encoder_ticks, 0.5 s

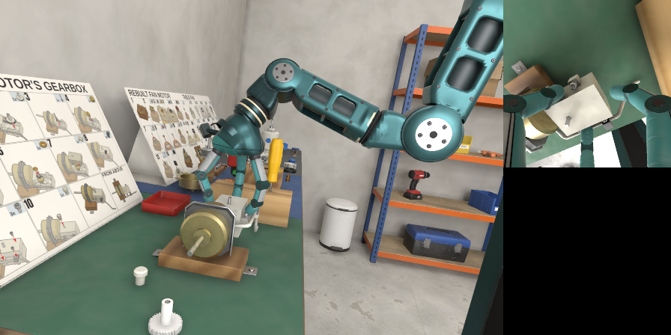R joints 12 6 104 24 -78 144, 466 -35 887, 0 0 -100, -90 -43 0, 69, tips 0 -43 152, 37 21 152, -38 22 152. Torso joints 762. Camera 408 562 1077, 5 -98 -20, -99 -7 13
2181,2119,3231,2318,1164,3690,69,0,-43,152,37,21,152,-38,22,152,762

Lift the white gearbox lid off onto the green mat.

2181,2119,3231,2319,1164,3690,39,0,-23,147,13,8,145,-13,8,145,762
